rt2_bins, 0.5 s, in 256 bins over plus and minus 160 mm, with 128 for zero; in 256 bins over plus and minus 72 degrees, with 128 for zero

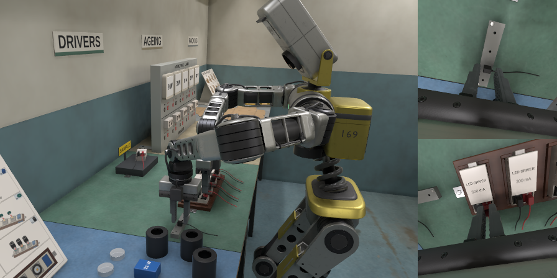R 355 101 61, 0 0 -100, 1 -100 0, 8. L 392 271 39, -1 0 -100, -100 0 1, 25. Base. Camera 148 1097 545, 19 -94 -29, -98 -21 4

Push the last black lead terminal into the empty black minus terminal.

0 128 127 117 128 128 128 255 128 128 128 128 128 128 198 128 128 128
